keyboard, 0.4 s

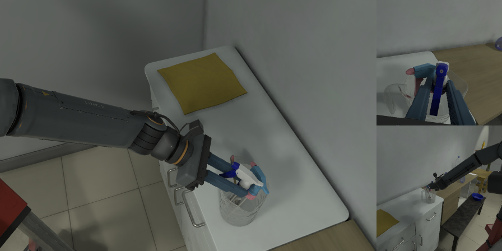R 132 715 385, 82 54 -17, -18 -4 -98, 29. Camera 869, 0 78 62, 100 0 0

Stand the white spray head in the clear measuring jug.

> s1 z12
